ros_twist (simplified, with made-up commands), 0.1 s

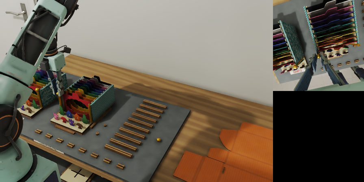R 497 264 944, 2 0 -100, -1 -100 0, 16. Base. Camera -228 -503 1620, 73 38 -56, 46 -89 0

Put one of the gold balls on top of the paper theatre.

twist: {linear: {x: 0.000, y: 0.000, z: 0.000}, angular: {x: 0.00, y: 0.08, z: 0.09}}
gripper: {position: 0.027}
cmd_vel: {linear: {x: 0.000, y: 0.000}, angular: {z: 0.00}}
